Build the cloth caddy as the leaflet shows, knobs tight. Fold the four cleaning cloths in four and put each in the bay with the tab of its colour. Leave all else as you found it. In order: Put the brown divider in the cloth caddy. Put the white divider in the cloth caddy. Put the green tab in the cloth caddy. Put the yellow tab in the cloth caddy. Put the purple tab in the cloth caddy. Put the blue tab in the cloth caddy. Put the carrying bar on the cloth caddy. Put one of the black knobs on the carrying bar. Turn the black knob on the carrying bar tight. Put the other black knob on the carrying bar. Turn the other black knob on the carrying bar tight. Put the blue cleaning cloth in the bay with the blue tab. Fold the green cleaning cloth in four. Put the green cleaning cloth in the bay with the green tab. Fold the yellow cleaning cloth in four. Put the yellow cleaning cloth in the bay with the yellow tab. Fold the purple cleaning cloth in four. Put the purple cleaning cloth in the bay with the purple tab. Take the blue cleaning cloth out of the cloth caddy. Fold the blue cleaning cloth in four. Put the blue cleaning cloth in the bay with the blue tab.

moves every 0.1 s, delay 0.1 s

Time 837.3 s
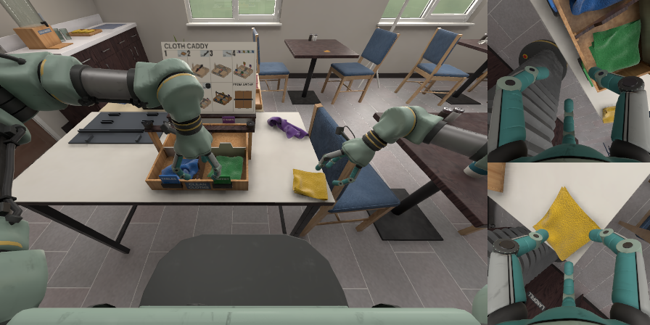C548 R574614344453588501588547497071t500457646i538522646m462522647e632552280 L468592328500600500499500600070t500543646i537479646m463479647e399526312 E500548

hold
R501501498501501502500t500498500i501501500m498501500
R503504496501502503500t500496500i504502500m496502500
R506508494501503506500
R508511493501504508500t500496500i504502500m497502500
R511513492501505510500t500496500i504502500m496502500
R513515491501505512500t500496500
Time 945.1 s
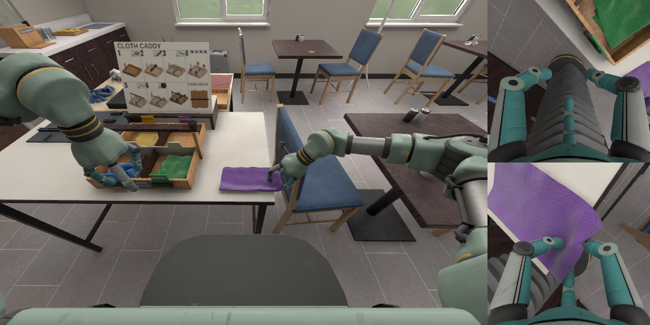C547 R530632347448586500586552500016t500482644i513508644m488507644e614558306 L423586317500600500526500596060t500538646i533481646m467481646e366533277 E500548

R501498499t500498502i506503503m494503503
R501497499t500498502
R501496499t500501502i498499501m501499501
R501495499t500506498i491495496m509495496
R501495499t500515493i481489489m519489489
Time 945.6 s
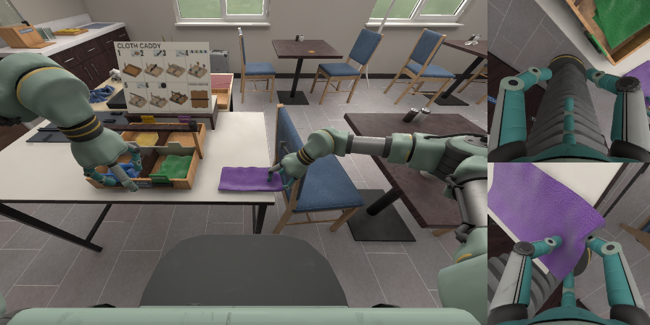C547 R531631347449586500586551500025t500480647i518510647m482510646e614558306 L423586317500600500526500596060t500538646i533481646m467481646e366533276 E500548

R501495499t500521489i474485483m526485483
R501494499i481489488m519489488
R501495498i487492491m514492491
R500494499i487492491m514491490
R500494499t500514493m515491490
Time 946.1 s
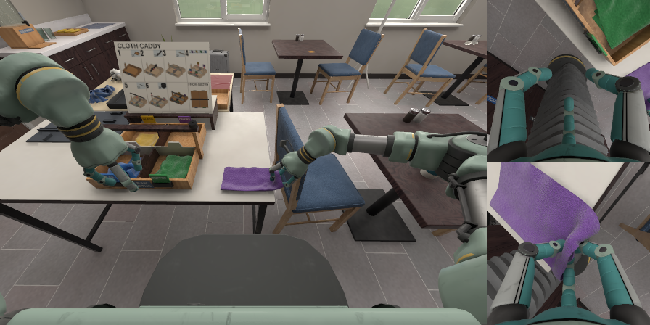C547 R531629347449586500586551499000t500488643i505503640m494504641e614557306 L423586317500600500526500596060t500538646i533481646m467481646e366533276 E500548

R500494499i486491490
R500494498t500515492
R500494498i485491490m516490489
R500494498i485491489
R500494499
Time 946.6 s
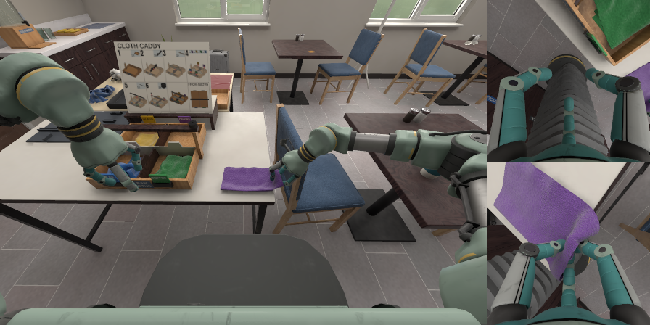C547 R531628347449586500586551499000t500488644i505503641m494504642e614556306 L423586317500600500526500596060t500538646i533481646m467481646e366533276 E500548

Rt500516491
hold
R500498499
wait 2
R501498499
R503497498
R505495498
